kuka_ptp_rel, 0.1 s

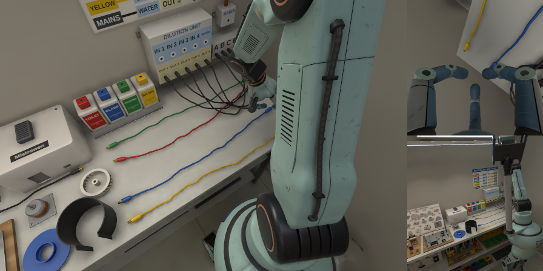R joints 25 23 120 -46 45 11, 309 -297 135, -26 -48 -84, 96 -6 -27, 27, tips 0 -22 132, 18 11 133, -19 11 133. Torso joints 307. Base. Head -32 58. Camera 28 174 695, 45 -28 -85, -53 -85 0

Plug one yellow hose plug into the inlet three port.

PTP_REL {A1 -0.03, A2 -0.03, A3 0.26, A4 -0.44, A5 -0.10, A6 -0.18}
